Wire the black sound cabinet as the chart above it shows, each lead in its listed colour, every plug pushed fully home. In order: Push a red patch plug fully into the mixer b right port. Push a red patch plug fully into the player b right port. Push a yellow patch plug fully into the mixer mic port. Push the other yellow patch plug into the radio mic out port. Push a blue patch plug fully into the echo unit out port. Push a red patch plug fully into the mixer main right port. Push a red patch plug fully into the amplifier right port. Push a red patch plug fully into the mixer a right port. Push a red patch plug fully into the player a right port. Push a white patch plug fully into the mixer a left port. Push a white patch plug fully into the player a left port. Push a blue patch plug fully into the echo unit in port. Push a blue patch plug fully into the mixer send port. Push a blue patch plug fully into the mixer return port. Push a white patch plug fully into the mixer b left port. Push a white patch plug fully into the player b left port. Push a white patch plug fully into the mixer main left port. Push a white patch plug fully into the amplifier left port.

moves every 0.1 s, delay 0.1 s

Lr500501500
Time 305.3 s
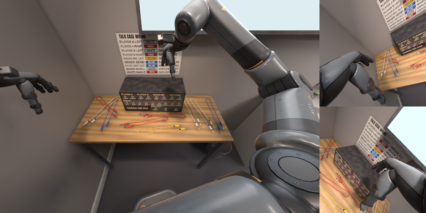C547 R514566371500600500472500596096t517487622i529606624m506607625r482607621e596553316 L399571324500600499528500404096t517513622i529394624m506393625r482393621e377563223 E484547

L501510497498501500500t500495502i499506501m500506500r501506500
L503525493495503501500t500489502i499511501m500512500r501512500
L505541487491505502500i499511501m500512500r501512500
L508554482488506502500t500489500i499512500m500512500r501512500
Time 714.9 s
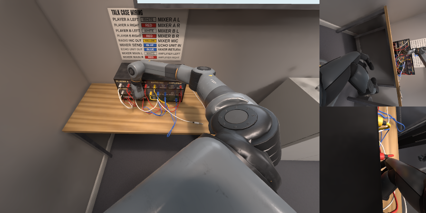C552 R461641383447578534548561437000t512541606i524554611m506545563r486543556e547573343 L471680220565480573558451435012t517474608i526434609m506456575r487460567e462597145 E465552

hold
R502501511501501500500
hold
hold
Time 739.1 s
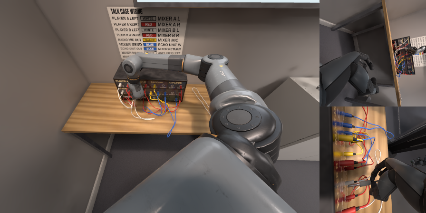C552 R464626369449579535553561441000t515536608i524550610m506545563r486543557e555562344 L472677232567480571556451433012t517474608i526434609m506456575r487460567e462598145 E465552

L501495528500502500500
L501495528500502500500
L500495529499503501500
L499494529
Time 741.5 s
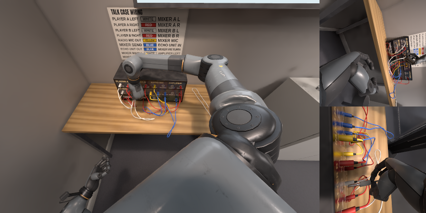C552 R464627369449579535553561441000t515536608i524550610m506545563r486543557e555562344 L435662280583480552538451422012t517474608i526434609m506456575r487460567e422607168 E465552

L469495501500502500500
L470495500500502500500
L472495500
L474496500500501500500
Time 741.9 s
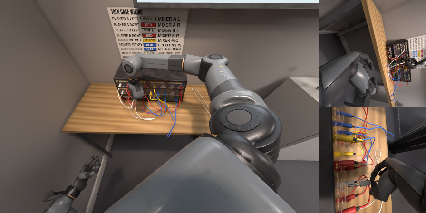C552 R464627369449579535553561441000t515536608i524550610m506545563r486543557e555562344 L424660280584480550536451421012t517474608i526434609m506456575r487460567e417605170 E465552

L477497500500501500500
L479497500500501500500
L483497500500501500500
L486497500
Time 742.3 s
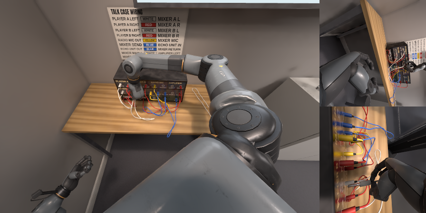C552 R464627369449579535553561441000t515536608i524550610m506545563r486543557e555562344 L414658280585480549534451420012t517474608i526434609m506456575r487460567e412603174 E465552

L491499499500501500500
L494499500
L497500500
hold
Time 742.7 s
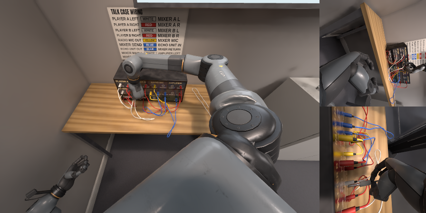C552 R464627369449579535553561441000t515536608i524550610m506545563r486543557e555562344 L410658280586480548534451420012t517474608i526434609m506456575r487460567e410602175 E465552

hold
hold
R501498505
R501497509
R500497508
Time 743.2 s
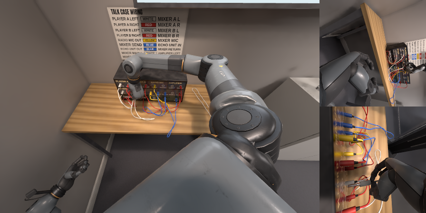C552 R464627370449579535553561441000t515536608i524550610m506545563r486543557e555562344 L410658280586480548534451420012t517474608i526434609m506456575r487460567e410602176 E465552

R500499506
R500499504
R501499503
R502497503500500499500
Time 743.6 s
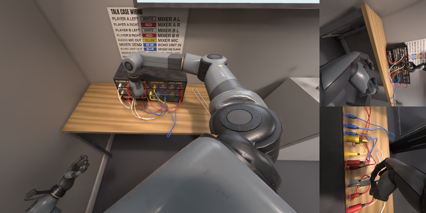C552 R464626373449579534553561441000t515536608i524550610m506545563r486543557e554562344 L410658280585480548534451420012t517474608i526434609m506456575r487460567e410602176 E465552

R504495503499501499500
R502496502499501499500
R501498501
hold
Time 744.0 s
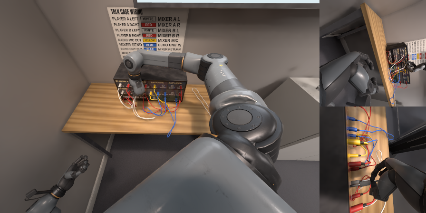C552 R465625374450580534554559440000t515536608i524550610m506545563r486543557e553561344 L410658280585480548534451420012t517474608i526434609m506456575r487460567e410602176 E465552

hold
R500499502
R500499507
R500500510
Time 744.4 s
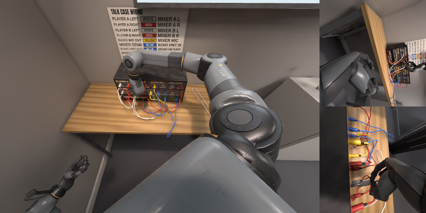C552 R465624375450580534554559440000t515536608i524550610m506545563r486543557e553561344 L410658280585480548534451420012t517474608i526434609m506456575r487460567e410602176 E465552

R501500512t503507497i499493495
R501500512t504508496i500491494
R500500510t504509495i499490493
R500500511t504510495
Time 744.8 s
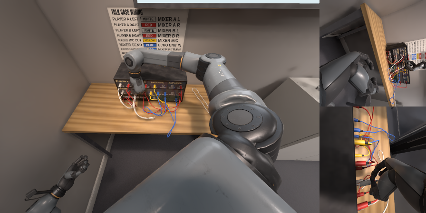C552 R465625378450580534554559440000t515537608i524551610m506545563r486543557e552562345 L410658280585480548534451420012t517474608i526434609m506456575r487460567e410602176 E465552

R501500512t504511494i499488491
R501501513t504512494i499486491 L500501502500500500500
R501501513
R500501510
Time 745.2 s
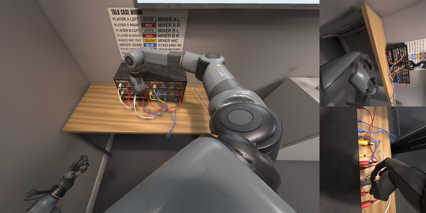C552 R466625380450580534554559439000t514538608i524551610m506545563r486543557e551562345 L410658280585480548534451420012t517474608i526434609m506456575r487460567e410602176 E465552

R500500509
R501500509
R501501510
R501501512
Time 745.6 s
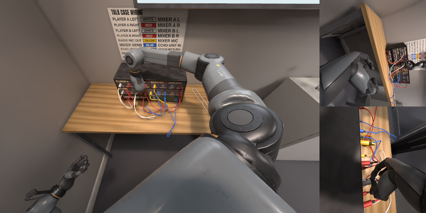C552 R466625381450580534554559439000t514538608i524552610m506545563r486543557e551562345 L411658280585480548534451420012t517474608i526434609m506456575r487460567e410602177 E465552

L500500502
R501501513501501500500
hold
R502502514501501501500
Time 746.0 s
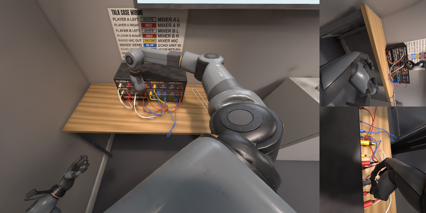C552 R466624382451580534554558439000t514539608i524552610m506545563r486543557e551562346 L410658280585480548534451419012t517474608i526434609m506456575r487460567e410602177 E465552

hold
hold
R501501511501501500500
R501501512
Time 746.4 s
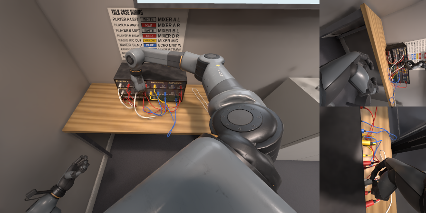C552 R466625382450580534552559439000t512540607i524553611m506545563r486543557e551562345 L410658280585480548534451420012t517474608i526434609m506456575r487460567e410602177 E465552

hold
hold
R501503500i499485489
R502503498t505503497i499491492m500500503r500499502
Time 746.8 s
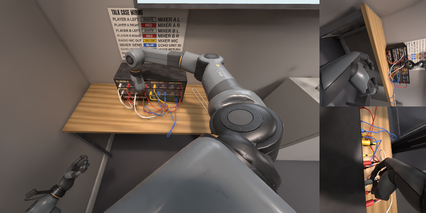C552 R466625382451579535552560439000t512540606i524552611m506545563r486543557e551562345 L411658280585480548534451420012t517474608i526434609m506456575r487460567e410602176 E465552

R502503499t504494500i501504497m500498507r500499505
Rt502488502i501514499m500499507r500498509
Rt503488502i502515500m500500506
R503499500t504488502m500501506r500499505
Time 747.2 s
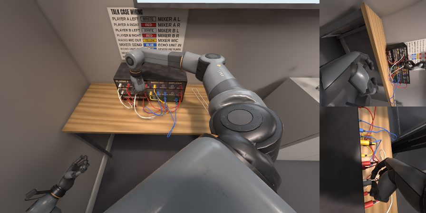C552 R466625381450579535552560439006t514531607i525562609m506544570r487541565e552562345 L411658280585480548534451420012t517474608i526434609m506456575r487460567e410602176 E465552

R508491496t505491501
R514481488499501499500t503497500i500502500m500500503
R516474475499509496500t500502500
R515473464499517494500
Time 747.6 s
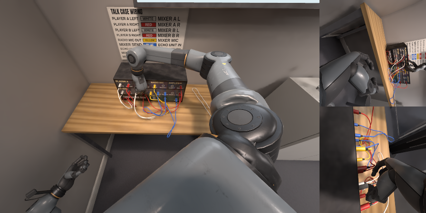C552 R470620377452580536551559437016t518523608i526567609m506544575r487540566e556560344 L411658279585480548533451420012t517474608i526434609m506456575r487460567e410602175 E465552

R522478463499522492500i500499500 L500500499
R533484469497526490500
R544488477496527490500
R550491483495527490500
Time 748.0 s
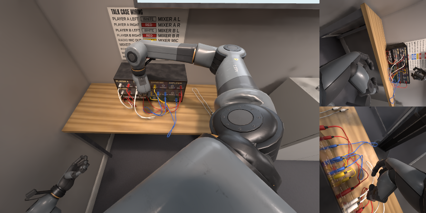C552 R483611363477585547534552422012t517526608i526566609m506544575r487540566e564554343 L411658280585480548533451420012t517474608i526434609m506456575r487460567e410602176 E465552

R552493487493527491500
R551495490492527492500
R551497493492528492500
R552499494492528493500
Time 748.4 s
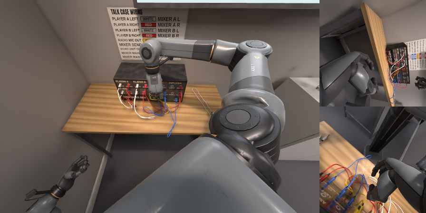C552 R505608358506591542506542409012t517526608i526566609m506544575r487540566e577548337 L410658280586480548534451420012t517474608i526434609m506456575r487460567e410602176 E465552

R553501496491527494500
R553503498490526495500
R552507500490527496500
R551510502490527497500
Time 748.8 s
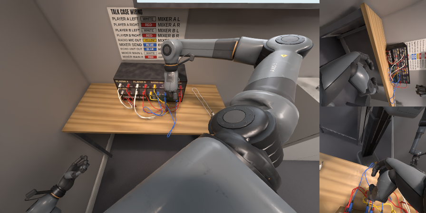C552 R529609356527593523471531409012t517526608i526566609m506544575r487540566e590542328 L410658280586480548534451420012t517474608i526434609m506456575r487460567e410602176 E465552

R551512504490526498500
R551514505490526499500
R550517507490527500500
R549520508490527501500
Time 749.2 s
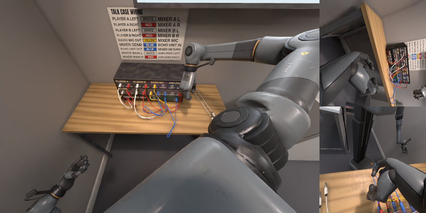C552 R554616357533594492434517427012t517526608i526566609m506544575r487540566e598535318 L410658280585480548534451420012t517474608i526434609m506456575r487460567e410602176 E465552

R548522509491526502500
R548523510492526503500
R548525510496527502500
R548528510499528500500
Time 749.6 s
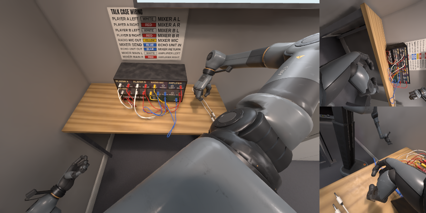C552 R572624360523593471412508453012t517526608i526566609m506544575r487540566e600536317 L410658279585480548534451420012t517474608i526434609m506456575r487460567e410602175 E465552

R548530510500528500500
R546532510500528500500
R541536510501527500500
R534539508501526500500
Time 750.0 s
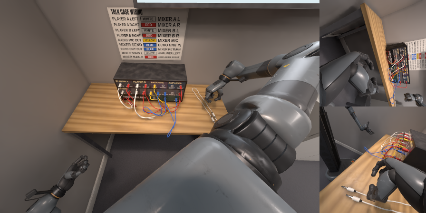C552 R592637365509593463400508494012t517526608i526566609m506544575r487540566e601542317 L410658280585480548534451420012t517474608i526434609m506456575r487460567e410602176 E465552

R522540505501524500500
R509537502501520500500e500521501
R501532500500513499500e498516502
R498525501501506499500
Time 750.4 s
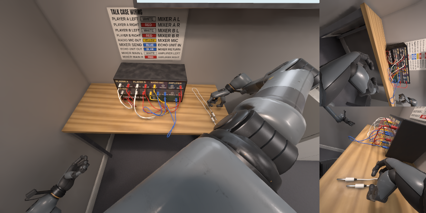C552 R600653366497593463404507527012t517526608i526566609m506544575r487540566e602554317 L410658279586480548534451420012t517474608i526434609m506456575r487460567e410602176 E465552

R497515500
R499505500
hold
hold
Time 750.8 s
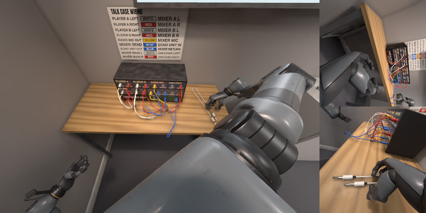C552 R599658366496593463405508529012t517526608i526566609m506544575r487540566e601558318 L410658279586480548534451420012t517474608i526434609m506456575r487460567e410602175 E465552

hold
hold
R499501499
R499502497
R500503496499501500500
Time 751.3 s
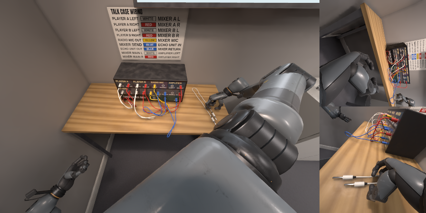C552 R599658366496593463405508529012t517526608i526566609m506544575r487540566e601557318 L410658279586480548534451420012t517474608i526434609m506456575r487460567e410602175 E465552

R500504496
R499504496
R499504496500501500500
R499504496
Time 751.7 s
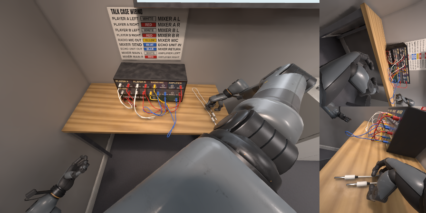C552 R599660364496593463405508531012t517526608i526566609m506544575r487540566e602557318 L410658279585480548534451420012t517474608i526434609m506456575r487460567e410602175 E465552

R499504496
R499505497
R499505497499501501500
R500505498
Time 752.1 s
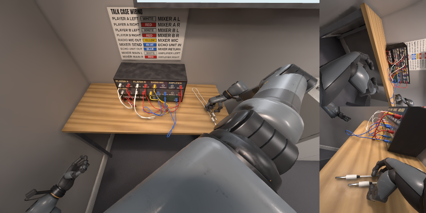C552 R598662363495592462405508531012t517526608i526566609m506544575r487540566e602558317 L411658280585480548534451420012t517474608i526434609m506456575r487460567e410602175 E465552

R501506499500500500500
R500506500
R500506500
R500505500
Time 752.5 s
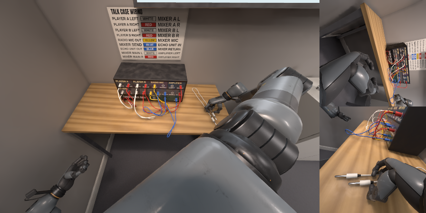C552 R599665363495592462405507531012t517526608i526566608m506544575r487540566e601561318 L411658280585480548534451420012t517474608i526434609m506456575r487460567e410602176 E465552

R500500500
Ri500501501
hold
Ri500501501
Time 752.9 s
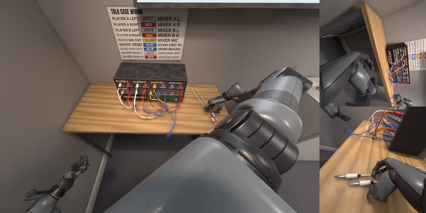C552 R598664362495592462405507531012t517526608i526566608m506544575r487540566e601560318 L410658279586480548534451420012t517474608i526434609m506456575r487460567e410602175 E465552

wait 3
Ri500501501
hold
R500502500
hold
hold
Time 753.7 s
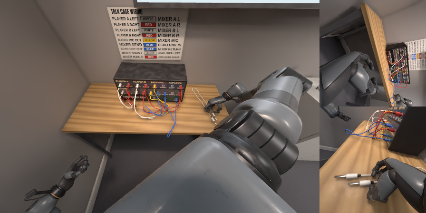C552 R598664363495592462405507531012t517526608i526566609m506544575r487540566e602560318 L411658280585480548534451420012t517474608i526434609m506456575r487460567e410602176 E465552

Ri500502501
R501503500
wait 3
Rt500503500i500498501
R500502500t500505500i500496501
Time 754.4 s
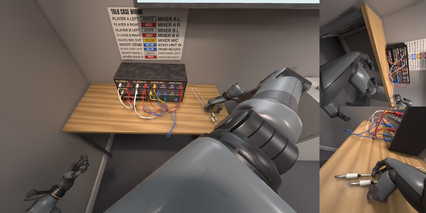C552 R599664363495592462405507531012t517527608i526566609m506544575r487540566e602561318 L411658280585480548534451420012t517474608i526434609m506456575r487460567e410602176 E465552

R500501500i500495500
Ri499495500
Ri499495500
R502501500t500501500i500495500
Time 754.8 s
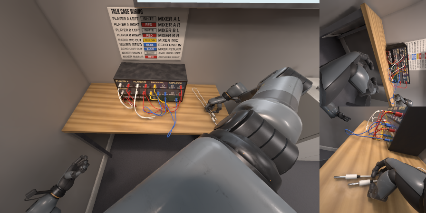C552 R598664363495592462405507531005t517531608i525561609m506544575r487540566e602560318 L411658280585480548534451420012t517474608i526434609m506456575r487460567e410602176 E465552

Rt500502500i500495500
Rt500503500i500495500
Rt500504500i500495500
Rt500504500i500495500
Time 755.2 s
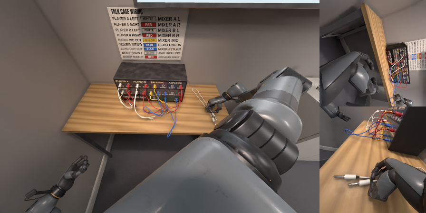C552 R598664363495592462405507531000t517533608i525557609m506544575r487540566e602560318 L411658280585480548534451420012t517474608i526434609m506456575r487460567e410602176 E465552

Rt500504500i500495500
Rt500504499i500495499
Rt501503498i500497498
Rt501508495i499493495m500500497r500500498
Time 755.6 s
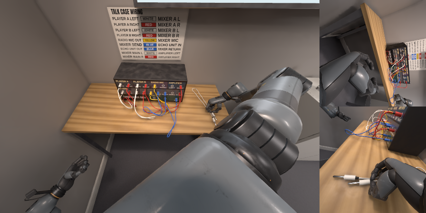C552 R599664363495592462405508531000t517536609i524553609m506544575r487540566e602560318 L411658280585480548534451420012t517474608i526434609m506456575r487460567e410602176 E465552

Rt502512493i499489493r500500497
Rt502513493m500500497
R500500500m500500497r500500497
Rt503512494m500500497r500500497
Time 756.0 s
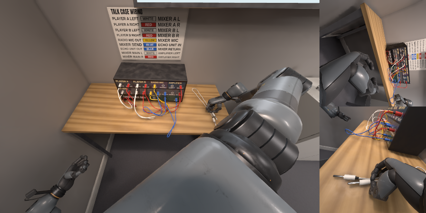C552 R599664363495592462405508531000t516537607i524552608m506544572r487540564e602560318 L411658280585480548534451420012t517474608i526434609m506456575r487460567e410602175 E465552

Rm500500497
Rm500500497r500500497
hold
R500497500m500500497r500501497
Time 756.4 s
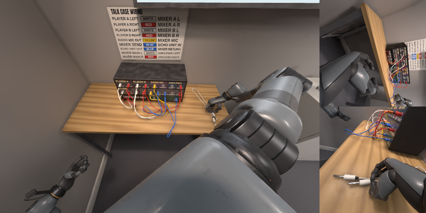C552 R599664363495592462405508531000t516537608i524552609m506544568r487540560e601560318 L410658280585480548534451420012t517474608i526434609m506456575r487460567e410602175 E465552

R500486500
R500472500m500500497r500501498
R500459502
R499450504
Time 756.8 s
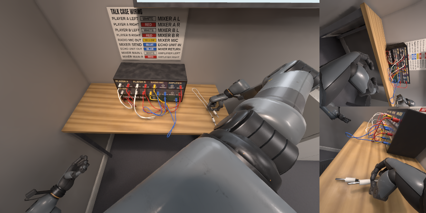C552 R599656363495593462405508531000t516537608i524552609m506544565r487542557e602554317 L410658279586480548534451420012t517474608i526434609m506456575r487460567e410602175 E465552

R499445507i499489493m500501499r500501499
R498443509
R498443510
R498444510
